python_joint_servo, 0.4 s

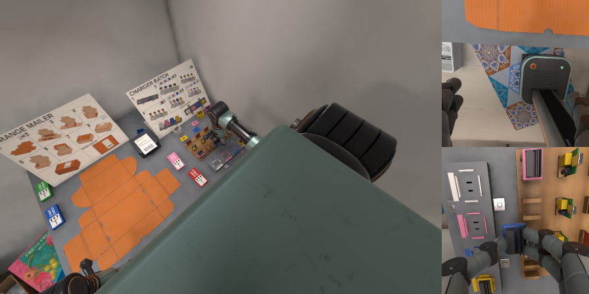R joints 2 20 94 20 -93 1, 441 -350 92, 5 0 -100, 100 0 5, 17, tips 0 -18 145, 12 16 146, -12 17 146. L joints -30 15 133 13 -102 100, 251 270 141, 0 0 -100, 0 -100 0, 126, tips 0 75 145, 12 -74 147, -12 -74 147. Torso joints 869. Base. Camera 100 -46 816, 36 -35 -86, -69 -72 0
right.servo_j([0.041, 0.349, 1.640, 0.351, -1.630, 0.022])
right.gripper.move(0.017)
right.move_thumb(0.000, -0.018, 0.145)
right.move_index(0.012, 0.016, 0.146)
right.move_middle(-0.012, 0.017, 0.146)
left.servo_j([-0.529, 0.256, 2.330, 0.226, -1.782, 1.750])
left.gripper.move(0.126)
left.move_thumb(0.000, 0.075, 0.145)
left.move_index(0.012, -0.074, 0.147)
left.move_middle(-0.012, -0.074, 0.147)
torso.move(0.869)
base.move(0.000, 0.000, 0.000)

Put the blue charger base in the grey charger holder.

right.servo_j([-0.192, 0.623, 1.739, 0.616, -1.452, 0.097])
right.gripper.move(0.003)
right.move_thumb(0.000, -0.011, 0.143)
right.move_index(0.012, 0.011, 0.145)
right.move_middle(-0.012, 0.012, 0.145)
